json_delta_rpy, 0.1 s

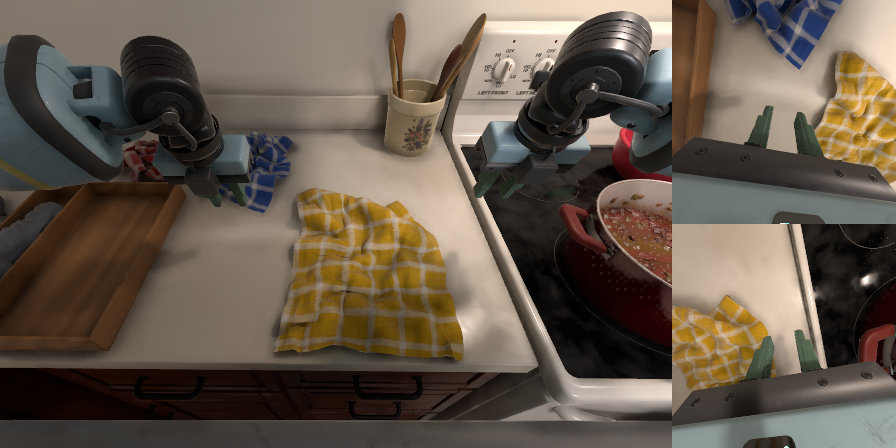R 506 -250 1063, 25 -1 -97, -4 -100 1, 31. L 506 176 1042, 25 1 -97, 4 -100 0, 31. Base. Head 0 49. Camera 159 0 1373, 66 0 -75, 0 -100 0

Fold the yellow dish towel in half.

{"right": {"position": {"x": -0.9, "y": 3.5, "z": -3.2}, "rotation": {"roll": 0.4, "pitch": 0.4, "yaw": -3.7}}, "left": {"position": {"x": -0.5, "y": -5.2, "z": -2.5}, "rotation": {"roll": -0.4, "pitch": 0.4, "yaw": 3.4}}}
